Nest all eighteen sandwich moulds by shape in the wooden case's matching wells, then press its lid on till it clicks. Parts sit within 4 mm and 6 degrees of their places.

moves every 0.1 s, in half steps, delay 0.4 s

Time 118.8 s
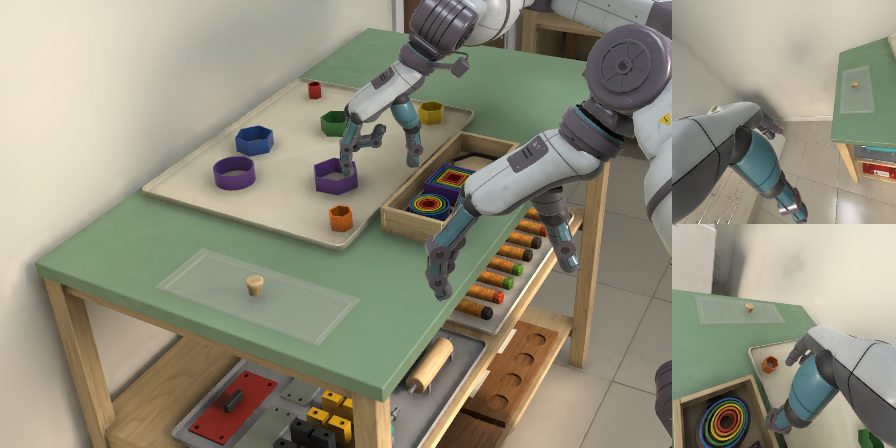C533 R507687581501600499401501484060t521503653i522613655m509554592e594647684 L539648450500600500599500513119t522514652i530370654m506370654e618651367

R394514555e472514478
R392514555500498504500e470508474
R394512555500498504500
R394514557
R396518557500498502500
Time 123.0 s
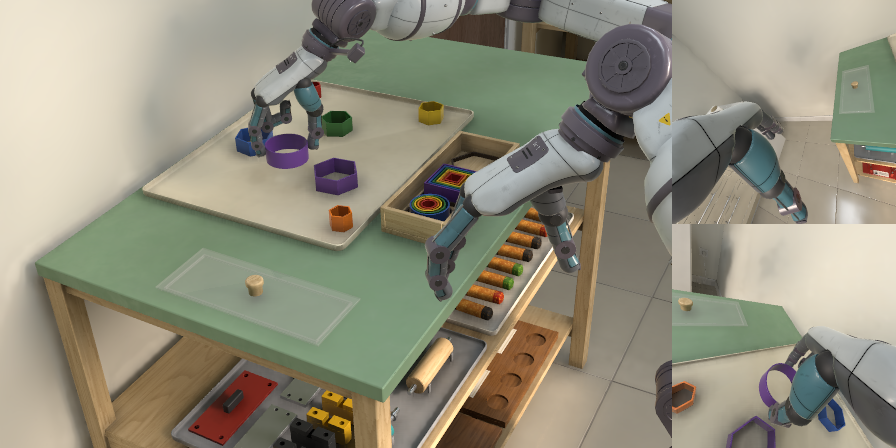C533 R473687599499600500402499482045t521513653i522604655m509554579e586649677 L539648450500600500599500513119t522514652i530370654m506370654e618651367

R598504448500502498500e513492509
R598502446500502498500e508490505
R598506448500502496500e504494504
R596512448500502496500e500492500
R590518452500502498500
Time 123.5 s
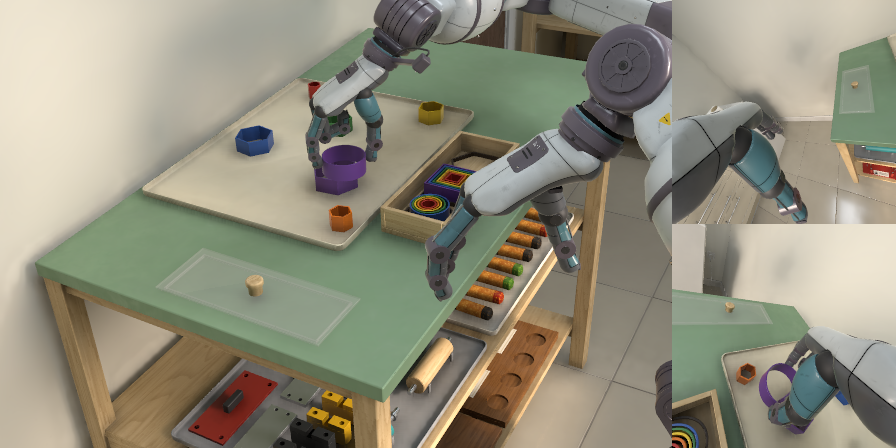C533 R498687586499600500401499484046t521513653i522604655m509555578e593648683 L539648450500600500599500513119t522514652i530370654m506370654e618651367

R575518460
R556516471
R529510484
hold
hold
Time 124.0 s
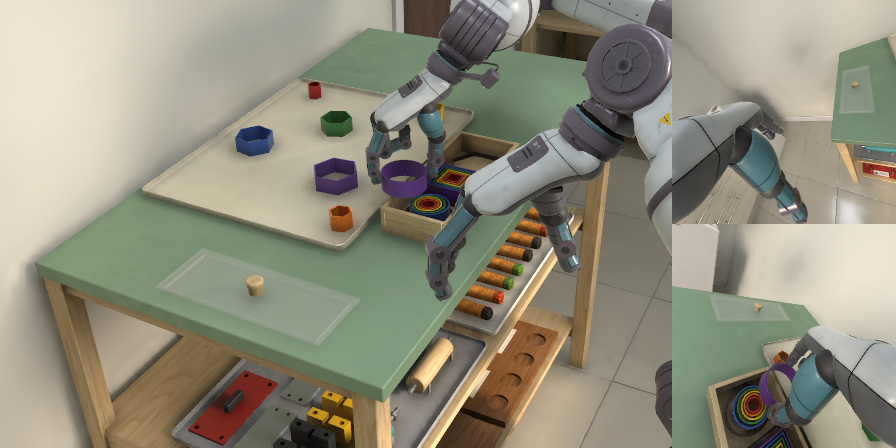C533 R522689573499600500401499486046t521513653i522604655m509555578e594646683 L539648450500600500599500513119t522514652i530370654m506370654e618651367

R500500500500500498500
hold
hold
hold
R502504500498500498500
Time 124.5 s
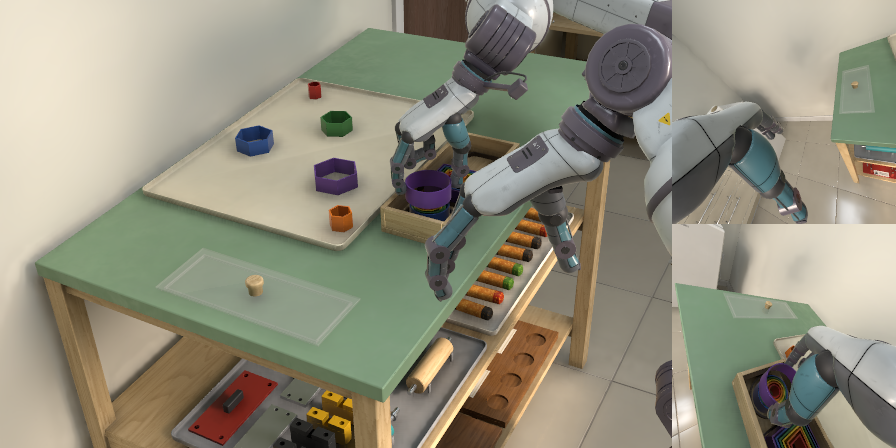C533 R529691569500600500401500486046t521513653i522604655m509555578e593647683 L539648450500600500599500513119t522514652i530370654m506370654e618651367

R504508500
R504510500
R502512500
R500512500
R500512502
R500510502
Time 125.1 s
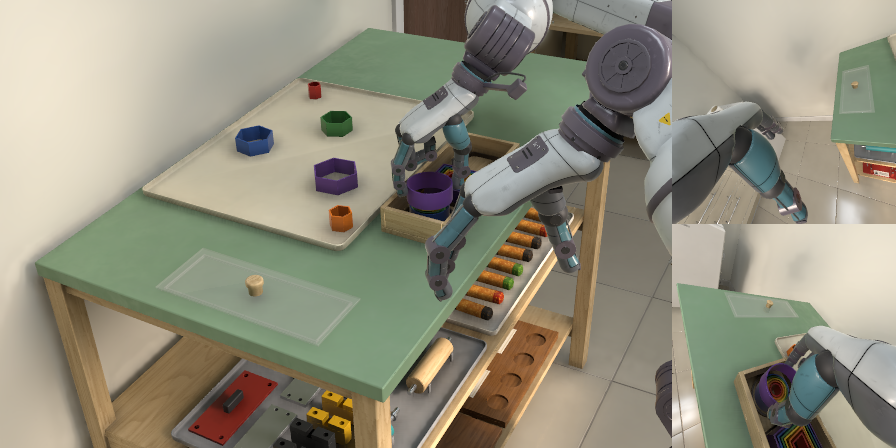C533 R530692569501600499401501486046t521513653i522604655m509555578e593647683 L539648450500600500599500513119t522514652i530370654m506370654e618651367

R500512500
R498512500e500502500
R498512500e502500504
R498512500
R500512500
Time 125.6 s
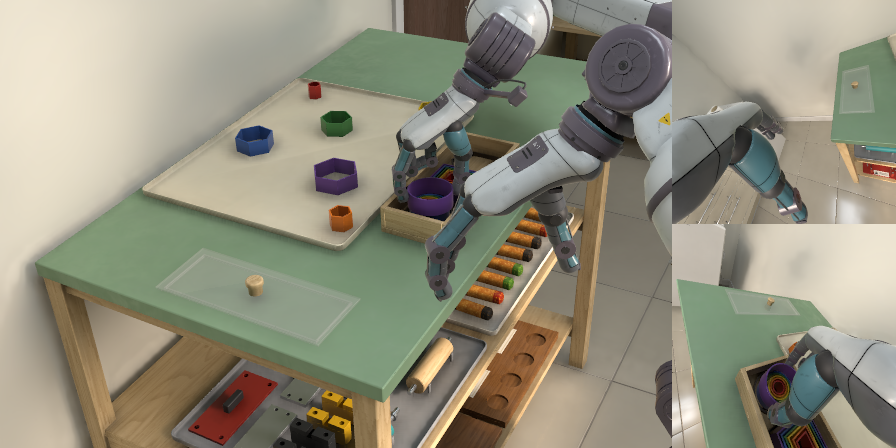C533 R530695569501600499401501486046t521513653i522604655m509555578e593649683 L539648450500600500599500513119t522514652i530370654m506370654e618651367

R500512500
R500512500
R500512500
R500512500
R500512500
